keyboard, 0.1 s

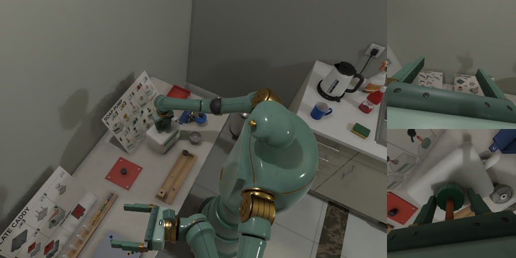R -69 1415 924, 1 100 -1, 87 0 50, 65. L -134 830 211, -99 7 8, 10 39 92, 110. Base. Camera 1578, 6 84 54, 100 -7 0

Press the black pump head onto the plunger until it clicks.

R> d7 r7 s5 i1 q2 j1 x4
